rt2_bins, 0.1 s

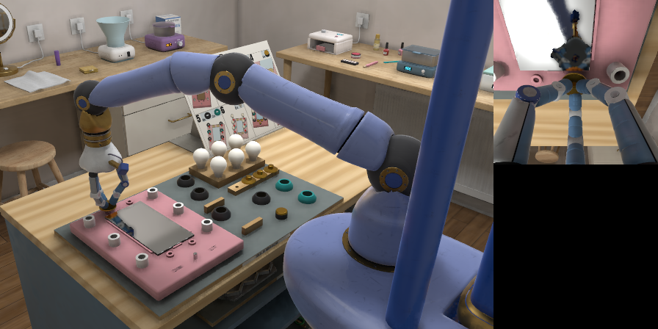R 621 246 74, 0 0 -100, 49 87 0, 8, tips 0 -14 146, 9 4 147, -11 6 147. Base. Camera -315 753 696, 61 -64 -46, -72 -69 1

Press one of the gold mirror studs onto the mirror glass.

0 128 128 128 128 128 128 255 128 128 128 128 128 128 128 128 128 128 128 128
